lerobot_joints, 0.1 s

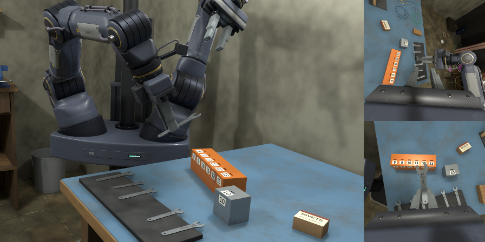R joints -31 62 12 43 0 81 102, 512 185 176, -19 40 -89, 89 45 1, 14. L joints 12 -22 5 103 7 59 17, 388 275 361, 65 -27 -71, 32 -75 57, 30. Torso joints 435. Camera 1332 222 383, -97 -1 -23, -3 100 6
{"right_j1.pos": -30.7, "right_j2.pos": 62.4, "right_j3.pos": 11.5, "right_j4.pos": 43.0, "right_j5.pos": -0.3, "right_j6.pos": 81.4, "right_j7.pos": 101.9, "right_grip.pos": 13, "left_j1.pos": 11.9, "left_j2.pos": -22.3, "left_j3.pos": 5.5, "left_j4.pos": 103.4, "left_j5.pos": 7.3, "left_j6.pos": 58.5, "left_j7.pos": 17.5, "left_grip.pos": 27, "t1.pos": 435.0}

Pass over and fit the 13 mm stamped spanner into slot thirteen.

{"right_j1.pos": -28.7, "right_j2.pos": 59.1, "right_j3.pos": 16.2, "right_j4.pos": 46.2, "right_j5.pos": 4.9, "right_j6.pos": 79.3, "right_j7.pos": 103.4, "right_grip.pos": 0, "left_j1.pos": 11.9, "left_j2.pos": -21.8, "left_j3.pos": 5.8, "left_j4.pos": 104.0, "left_j5.pos": 7.3, "left_j6.pos": 57.4, "left_j7.pos": 17.6, "left_grip.pos": 27, "t1.pos": 435.1}
